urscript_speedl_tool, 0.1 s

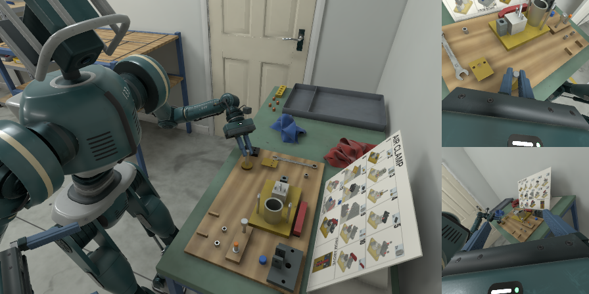R -235 393 231, 84 7 53, 49 30 -82, 110. L 81 607 779, 29 64 -71, -93 0 -38, 13. Base. Camera 1542, -2 60 80, 100 3 0

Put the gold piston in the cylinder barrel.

speedl(in_tool([0.000, 0.000, 0.000, 0.00, 0.00, 0.00]), a=5) # right
rq_move(0) # right
speedl(in_tool([0.151, 0.013, -0.032, 0.00, 0.00, 0.00]), a=5) # left
rq_move(254) # left
set_base([0.000, 0.000, 0.00])
